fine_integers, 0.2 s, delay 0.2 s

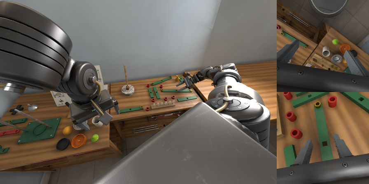R 409 -683 50, 39 59 -71, 84 -55 0, 52. L 316 -8 352, 0 0 -100, 0 100 0, 110. Camera 115 -42 691, 54 -35 -76, -54 -84 0
40943,-68264,5009,-22928,-12386,-9505,5193,31604,-837,35242,10,-31405,-3,11000

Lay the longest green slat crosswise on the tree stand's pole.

41080,-68358,1948,-22949,-12413,-9446,5193,31650,-850,35230,14,-31401,-5,11000
